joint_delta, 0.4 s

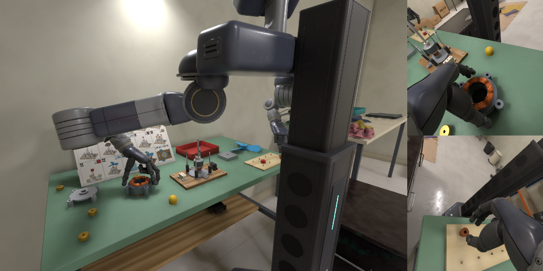R joints 94 96 -112 110 114 -96 -139, 193 -368 66, -3 2 -100, -86 50 3, 26, tips 15 26 124, 24 67 126, 6 68 126, -10 41 66, -22 39 59. L joints 59 79 -101 76 113 -102 -99, 359 306 35, -25 17 -95, 57 82 0, 96, tips 15 12 123, 24 -106 124, 6 -106 126, -10 -40 66, -21 -39 59. Torso joints 528. Base. Camera -312 503 388, 78 -58 -26, -60 -80 -2

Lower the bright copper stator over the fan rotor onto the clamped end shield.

R500501501500501499500501t500500500i500501500m500500500r500500500l500500499 L500500500500500500500491t500490502i500508501m500505500l500499499 B500500500
